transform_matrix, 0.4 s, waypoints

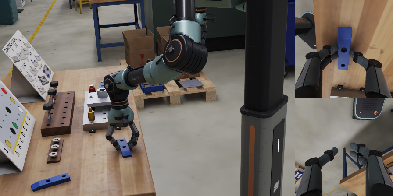R 371 -370 163, 0 0 -100, -8 100 0, 28, tips 0 -23 145, 12 22 146, -12 22 146. L 239 390 -11, -1 0 -100, 64 77 -1, 25, tips 0 21 145, 12 -21 146, -12 -21 146. Base. Camera -669 1374 692, 58 -73 -37, -80 -60 -6
right matrix: -0.997 -0.077 -0.004 0.371 -0.077 0.997 0.003 -0.370 0.004 0.003 -1.000 0.163; gripper: 0.028; thumb: 0.000 -0.023 0.145; index: 0.012 0.022 0.146; middle: -0.012 0.022 0.146
left matrix: -0.768 0.640 -0.010 0.239 0.640 0.768 0.000 0.390 0.008 -0.007 -1.000 -0.011; gripper: 0.025; thumb: 0.000 0.021 0.145; index: 0.012 -0.021 0.146; middle: -0.012 -0.021 0.146
base: 0.000 0.000 0.000

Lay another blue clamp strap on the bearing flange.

right matrix: -0.997 -0.077 -0.004 0.370 -0.077 0.997 0.003 -0.370 0.003 0.003 -1.000 0.163; middle: -0.012 0.023 0.146
left matrix: -0.774 0.633 -0.012 0.240 0.633 0.774 -0.001 0.389 0.008 -0.008 -1.000 0.002; gripper: 0.009; thumb: 0.000 -0.002 0.135; index: 0.012 -0.003 0.140; middle: -0.012 -0.003 0.140
